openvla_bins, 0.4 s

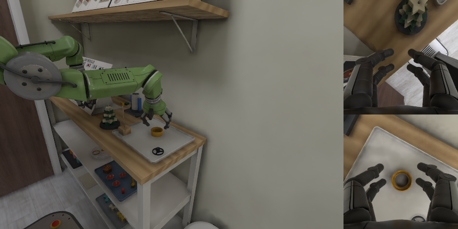R -64 36 772, 5 63 78, 97 15 -18, 67, tips 18 -41 147, 18 41 147, -18 41 147, -18 -41 147. L -403 -54 816, 11 91 40, 3 40 -92, 27, tips 18 21 147, 18 -21 147, -18 -21 147, -18 22 147. Base. Camera 403, 7 -91 -40

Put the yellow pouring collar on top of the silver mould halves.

128 130 128 128 128 128 135 128 128 128 128 128 128 128 128 128 128 128 128 128 128 128 128 128 128 54 128 128 128 128 128 128 128 128 128 128 128 128 128 128 128
